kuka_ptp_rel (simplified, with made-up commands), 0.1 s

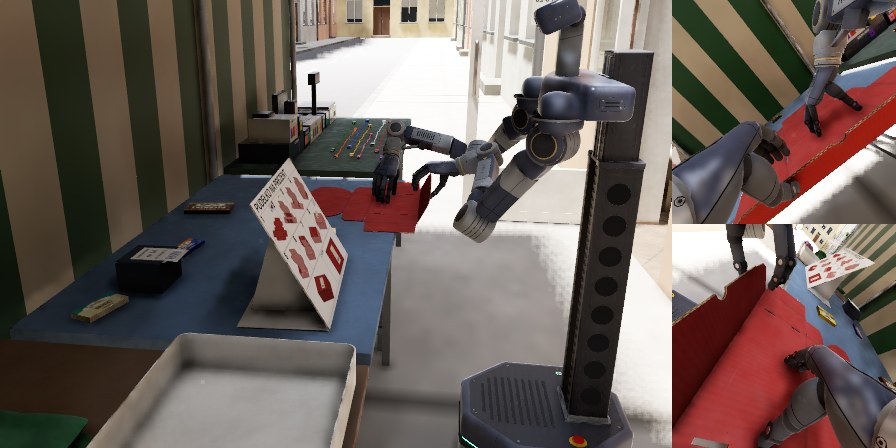R joints 50 58 -51 61 82 -98 -82, 521 -311 815, 2 3 -100, 14 99 3, 96, tips 15 -13 123, 21 105 125, 4 106 125, -13 107 122, -28 105 102. L joints -31 40 -58 92 -32 -99 71, 400 -179 876, 49 -5 -87, -87 9 -49, 37, tips 15 -18 125, 21 -70 125, 4 -70 125, -12 -71 122, -28 -72 109. Torso joints 491. Base. Camera 318 1761 1398, 18 -93 -31, -98 -18 -1

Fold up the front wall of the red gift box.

L: PTP_REL {A1 0.47, A2 1.68, A3 3.20, A4 -1.52, A5 4.59, A6 0.73, A7 -2.18}
L: GRIP(20.8)
L: SET_thumb({thumb_x 0.0, thumb_y -1.1, thumb_z -1.0})
